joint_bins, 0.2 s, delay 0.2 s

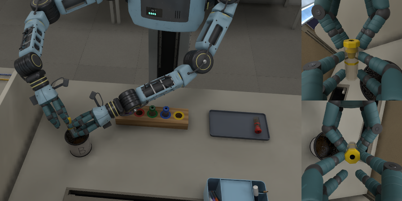R joints 71 60 -74 79 108 -55 -22, 616 -277 184, 41 53 -75, 71 34 62, 22, tips 18 -18 132, 19 20 132, -19 14 131, -19 -15 131. L joints 51 -10 -62 48 64 -9 25, 620 -233 156, 57 -79 -22, -70 -34 -63, 17, tips 19 16 130, 19 -17 131, -19 -17 131, -19 16 130. Torso joints 669. Base. Camera 1200 158 1052, -64 -13 -75, -20 98 0

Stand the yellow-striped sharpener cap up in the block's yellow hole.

128 129 128 129 128 127 128 8 128 129 127 128 126 126 128 128 129 128 128 128 128 128 128 128 128 128 128 5 128 128 128 128 128 128 128 128 128 128 128 128 128 128 128 128
